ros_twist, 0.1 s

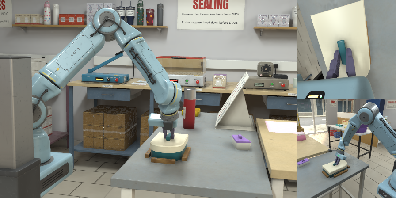R 307 -448 74, 46 0 -89, 1 -100 0, 15. Camera -1033 -682 410, 96 23 -15, 24 -97 2

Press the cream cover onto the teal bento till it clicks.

twist: {linear: {x: 0.003, y: -0.003, z: -0.008}, angular: {x: 0.00, y: 0.00, z: 0.00}}
gripper: {position: 0.000}
